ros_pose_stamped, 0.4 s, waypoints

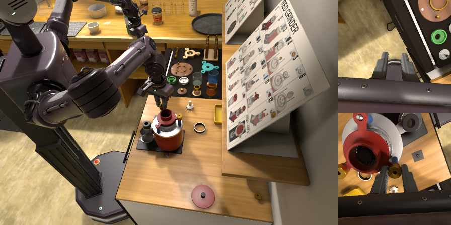R 456 -164 200, 0 0 -100, -62 79 0, 24. L 489 371 196, 15 8 -99, 50 -87 1, 23. Base. Camera 356 -767 856, 14 64 -76, 95 -29 -7
right_pose: {position: {x: 0.4556, y: -0.1642, z: 0.2000}, orientation: {x: -0.326, y: 0.945, z: 0.000, w: 0.001}}
right_gripper: {position: 0.0238}
left_pose: {position: {x: 0.4886, y: 0.3709, z: 0.1962}, orientation: {x: -0.963, y: -0.256, z: -0.084, w: 0.018}}
left_gripper: {position: 0.0228}
base: {forward: 0.0000, left: 0.0000, turn_left: 0.000}

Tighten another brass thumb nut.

right_pose: {position: {x: 0.4561, y: -0.1653, z: 0.1993}, orientation: {x: 0.013, y: 1.000, z: 0.002, w: -0.002}}
right_gripper: {position: 0.0388}
left_pose: {position: {x: 0.4886, y: 0.3708, z: 0.1960}, orientation: {x: -0.963, y: -0.256, z: -0.083, w: 0.019}}
base: {forward: -0.0001, left: 0.0000, turn_left: 0.000}
